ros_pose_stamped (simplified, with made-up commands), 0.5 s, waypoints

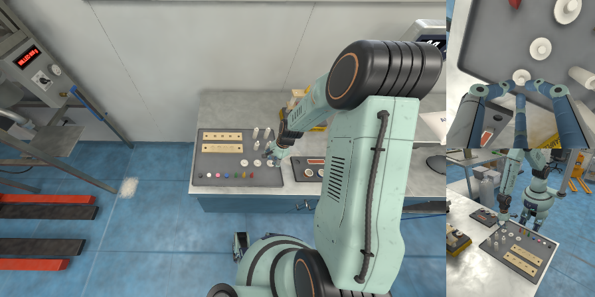R 423 -31 57, -1 0 -100, 100 3 -1, 19, tips 0 -19 145, 15 8 145, -14 8 145. Base. Camera 40 213 781, 52 2 -86, 3 -100 0
pose: {position: {x: 0.4225, y: -0.0315, z: 0.0570}, orientation: {x: -0.698, y: -0.716, z: 0.004, w: 0.000}}
gripper: {position: 0.0189}
thumb: {thumb_x: 0.0000, thumb_y: -0.0188, thumb_z: 0.1452}
index: {index_x: 0.0146, index_y: 0.0085, index_z: 0.1447}
middle: {middle_x: -0.0143, middle_y: 0.0084, middle_z: 0.1446}
base: {forward: 0.0000, left: 0.0000, turn_left: 0.000}

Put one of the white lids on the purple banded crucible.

pose: {position: {x: 0.4232, y: -0.0286, z: 0.0515}, orientation: {x: -0.698, y: -0.716, z: 0.000, w: 0.001}}
gripper: {position: 0.0240}
thumb: {thumb_x: 0.0000, thumb_y: -0.0198, thumb_z: 0.1465}
index: {index_x: 0.0178, index_y: 0.0104, index_z: 0.1471}
middle: {middle_x: -0.0174, middle_y: 0.0095, middle_z: 0.1469}
